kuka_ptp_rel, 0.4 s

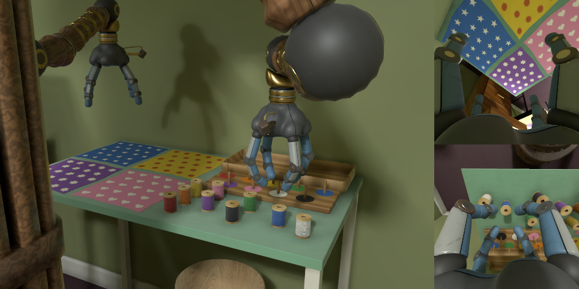R joints 98 38 -119 113 32 -92 -17, 458 -327 904, 0 0 -100, 71 71 0, 57, tips 0 -39 178, 37 0 177, 0 37 177, -37 0 177. L joints 6 20 5 94 -2 -114 79, 662 334 1016, 0 0 -100, 0 -100 0, 195, tips 0 110 179, 110 0 179, 0 -110 179, -110 0 179. Torso joints 598. Base. Camera -404 -599 1232, 86 43 -27, 45 -89 0

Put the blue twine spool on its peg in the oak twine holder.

R: GRIP(64.6)
